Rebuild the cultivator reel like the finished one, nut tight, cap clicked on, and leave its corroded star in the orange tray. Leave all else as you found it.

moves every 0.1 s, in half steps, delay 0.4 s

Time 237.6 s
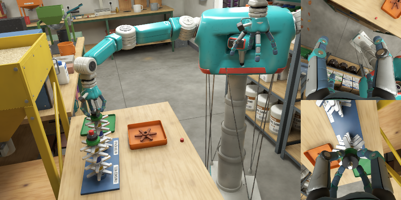C527 R429631491500600500435500576045t500471623i529500623m500530623r470500623e466564553 L587569474499600500402499518126t500573623i573500623m500427623r427500623e657532484

R501496502500394503500
R501496502498394501500
R500498503500392500500
R501498502500392500500
R501498502500392500500
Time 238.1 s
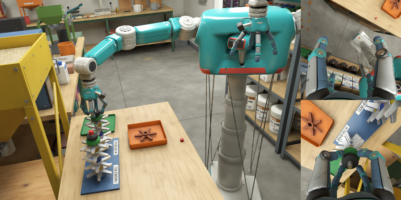C527 R429631492500600501401500488046t500471623i529500623m500530623r470500623e466565553 L587569474499600500402499518126t500573623i573500623m500427623r427500623e657532484

R501496502500394503500
R500496500500394503500e500496500
R498496501500394500500
R501496502500394500500
R501498502500394500500
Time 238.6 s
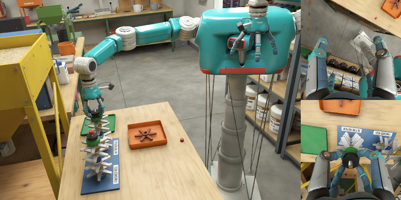C527 R429631492500600500456500410046t500471623i529500623m500530623r470500623e465566554 L587569474499600500402499518126t500573623i573500623m500427623r427500623e657532484

R500498503500392503500
R501498502498392501500
R500496503498394501500e498496501
R500496503501394502500
R501496502501392502500
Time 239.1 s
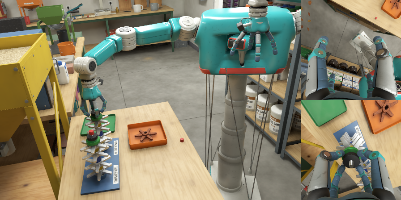C527 R429631491500600500551500414046t500471623i529500623m500530623r470500623e466566553 L587569474499600500402499518126t500573623i573500623m500427623r427500623e657532484

R503498500498392501500
R500498503498394501500
R500496503500394500500
R501498502501398502500e500498497
R501498502498414501500
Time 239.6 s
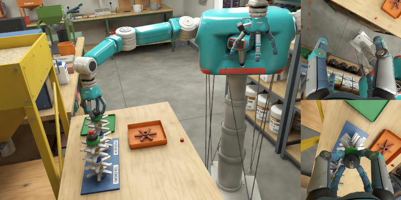C527 R429631491500600500600500496046t500471623i529500623m500530623r470500623e466566553 L587569474499600500402499518126t500573623i573500623m500427623r427500623e657532484

R500496503498436501500
R500496503500464500500
hold
hold
hold
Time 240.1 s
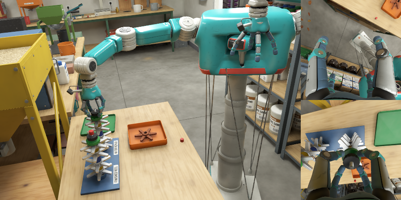C527 R429631492500600500567500575046t500471623i529500623m500530623r470500623e465567554 L587569473499600500402499518126t500573623i573500623m500427623r427500623e657532484

R501498502500504500500t500504500i497500500m500496500r505500500
R501498502500508500500i496500500m500495500
R501498502500510500500t500505500m500495500r505500500
R501496502500510500500t500505500i496500500m500495500r506500500
R498496501500510500500i496500501m500499500r503500500
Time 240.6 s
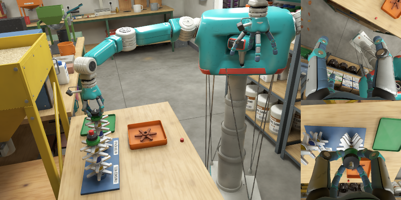C527 R429631492500600500559500581045t500471623i529500623m500530623r470500623e465567554 L587569474499600500402499518126t500573623i573500623m500427623r427500623e657532484

R498496501500514500500t500499500i496500500r500500499
R500498503500530500500t500504498i495500498m500492497r508500497
R501498502500550500500t500510495i487500493m500481492r518500492
R501498502500578500500t500513495i484500492m500480491r520500491
R501496502500600500500t500511496e499494498
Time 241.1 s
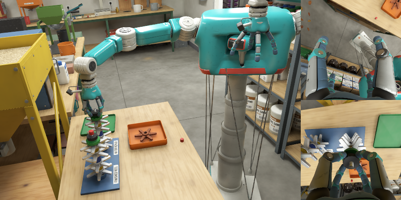C527 R429631491500600500566500575036t500477623i524500624m500526624r475500624e466567553 L587569474499600500402499518126t500573623i573500623m500427623r427500623e657532484

R501496502500608500500m500481492r519500492
R500496500499610498500
R500496500499610498500
R502496499500610500500t500512495i482500492m500478491r521500491
R502496499500612500500t500514494i480500491m500476489r523500489
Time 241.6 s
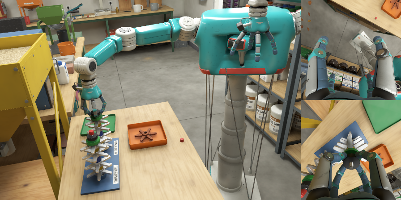C527 R429631492500600500598500519033t500478622i523500622m500525623r476500623e465567554 L587569474499600500402499518126t500573623i573500623m500427623r427500623e657532484

R500496497499612498500t500515492i478500488m500474487r525500487e500494497
R500496497499610498500
R500496497499610498500i478500489
R499496498500610500500t500515493
R498496497500612500500
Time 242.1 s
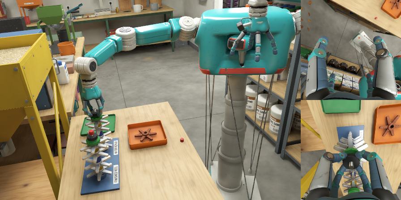C527 R429631492500600500567500426033t500479622i523500622m500525623r477500623e465567554 L587569474499600500402499518126t500573623i573500623m500427623r427500623e657532484

R498496497500612500500
R498496497499610498500e502492499
R496496498497610500500
R496496498498612501500
R496496498500612500500m501476488
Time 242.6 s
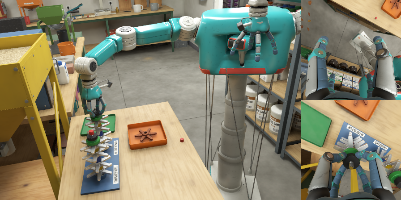C527 R429631492500600501472501404032t500478622i523500622m500524623r477500623e465566554 L587569474499600500402499518126t500573623i573500623m500427623r427500623e657532484

R496496498499610498500
R496496498499610498500
R496496501498612501500
R496496501498612501500e500492500 Le502500499
R496496501500610500500
